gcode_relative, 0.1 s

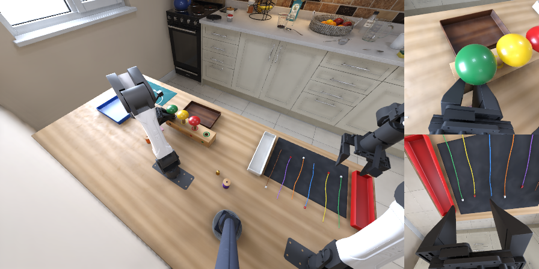R 397 -296 124, 0 -3 -100, -4 100 -3, 75. L 295 484 67, 64 -41 -64, -54 -84 -1, 16. Camera -97 40 638, 51 33 -79, 54 -84 0

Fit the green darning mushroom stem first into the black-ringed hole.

T2 G91 G1 X0.0 Y0.0 Z0.0 A0.0 B0.0 C0.0 S11.7
